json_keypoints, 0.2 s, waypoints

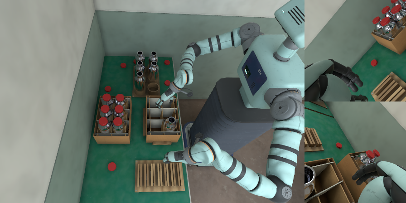R 501 51 248, -1 2 -100, 92 38 0, 60, tips 13 3 104, 20 76 105, 5 75 105. L 502 376 311, 0 0 -100, -100 0 0, 16, tips 12 -26 105, 20 -54 105, 5 -54 106. Base. Camera 640 567 1086, -7 -54 -84, -100 3 6
{"right": {"points": [503.2, 48.5, 367.5, 464.6, 36.0, 247.8, 538.4, 66.6, 247.4], "thumb": [12.7, 3.0, 104.2], "index": [19.5, 75.7, 105.4], "middle": [5.5, 75.3, 105.3]}, "left": {"points": [501.8, 375.3, 431.1, 484.4, 375.9, 311.0, 520.0, 375.8, 311.1], "thumb": [12.3, -25.5, 104.9], "index": [20.1, -53.6, 105.2], "middle": [5.4, -53.9, 105.5]}, "base": [0.0, 0.0, 0.000]}

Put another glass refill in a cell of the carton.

{"right": {"points": [527.3, 5.2, 367.5, 488.0, -6.1, 247.8, 563.3, 20.0, 247.2], "thumb": [12.7, 2.9, 104.2], "index": [19.5, 75.8, 105.4]}, "left": {"points": [501.6, 375.6, 431.1, 484.4, 376.3, 311.0, 519.6, 376.2, 311.1], "thumb": [12.5, -25.5, 104.9], "index": [20.0, -53.6, 105.2]}}
